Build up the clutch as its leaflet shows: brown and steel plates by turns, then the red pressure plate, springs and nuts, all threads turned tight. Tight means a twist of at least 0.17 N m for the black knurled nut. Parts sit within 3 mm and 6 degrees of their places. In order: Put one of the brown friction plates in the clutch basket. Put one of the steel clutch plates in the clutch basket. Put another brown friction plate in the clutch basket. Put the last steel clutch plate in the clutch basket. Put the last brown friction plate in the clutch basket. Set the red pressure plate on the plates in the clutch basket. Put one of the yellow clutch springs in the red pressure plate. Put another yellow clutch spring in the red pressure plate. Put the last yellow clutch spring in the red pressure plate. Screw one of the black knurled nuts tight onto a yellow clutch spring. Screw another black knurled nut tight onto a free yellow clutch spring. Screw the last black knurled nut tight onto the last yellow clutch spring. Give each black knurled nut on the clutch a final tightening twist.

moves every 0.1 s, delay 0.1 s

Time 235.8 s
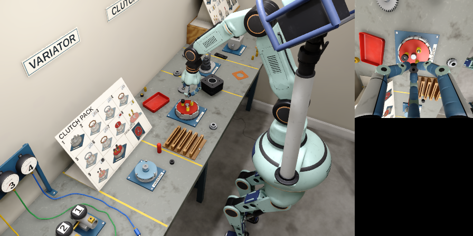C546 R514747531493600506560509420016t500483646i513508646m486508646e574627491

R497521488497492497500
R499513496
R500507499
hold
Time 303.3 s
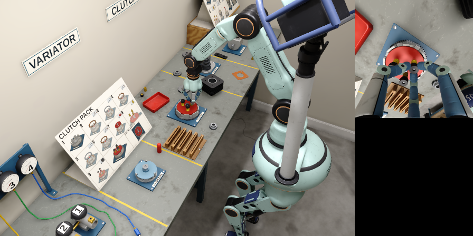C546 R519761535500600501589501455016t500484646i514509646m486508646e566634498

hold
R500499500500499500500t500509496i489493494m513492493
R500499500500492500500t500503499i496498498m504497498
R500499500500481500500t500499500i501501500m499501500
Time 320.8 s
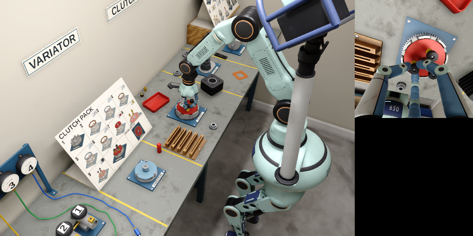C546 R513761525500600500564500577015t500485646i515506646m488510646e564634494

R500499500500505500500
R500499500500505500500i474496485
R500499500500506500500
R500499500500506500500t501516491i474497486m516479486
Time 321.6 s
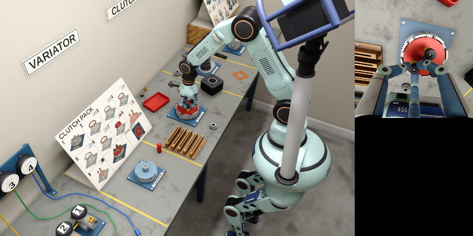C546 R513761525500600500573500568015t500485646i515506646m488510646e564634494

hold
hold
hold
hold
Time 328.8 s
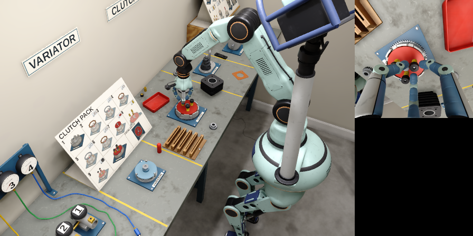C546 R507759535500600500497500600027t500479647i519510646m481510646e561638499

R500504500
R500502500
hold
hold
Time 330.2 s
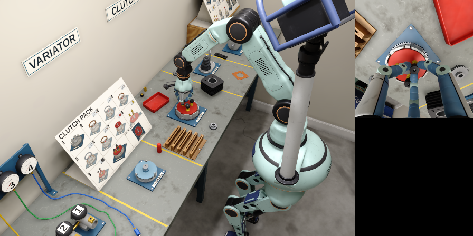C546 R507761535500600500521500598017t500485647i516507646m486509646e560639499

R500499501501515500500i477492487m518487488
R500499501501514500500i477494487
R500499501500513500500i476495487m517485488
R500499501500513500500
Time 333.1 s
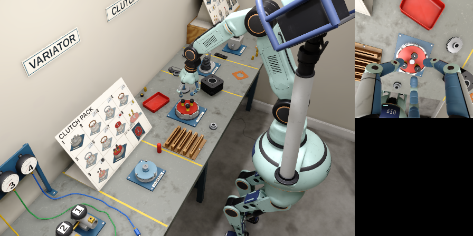C546 R511743532482598511566503575048t500467647i528516646m472516646e577624488

R516469490510500517500
R511478493507500512500
R505489497504500506500
hold
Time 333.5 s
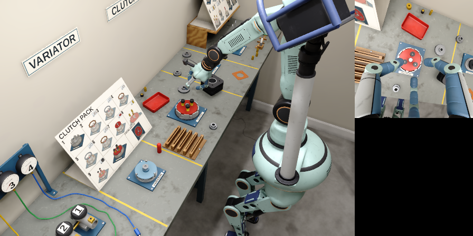C546 R517729528459587526564508576050t500467647i528516646m471517646e597616475

hold
hold
hold
hold
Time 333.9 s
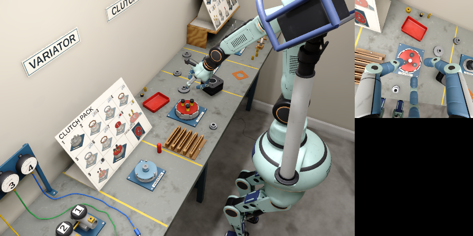C546 R517728528458586527564508576050t500467647i528516646m471517646e598616474

hold
hold
hold
hold
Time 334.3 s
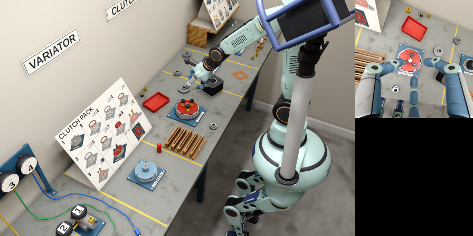C546 R517728528458587527564508576050t500467647i528516646m471517646e598616474

hold
hold
hold
hold
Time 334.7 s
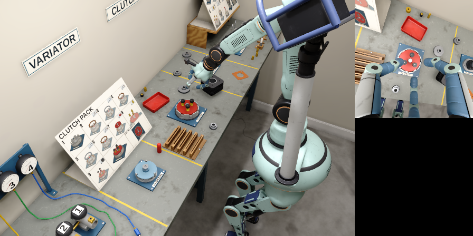C546 R517728528458587527564508576050t500467647i528516646m471517646e598616474

done
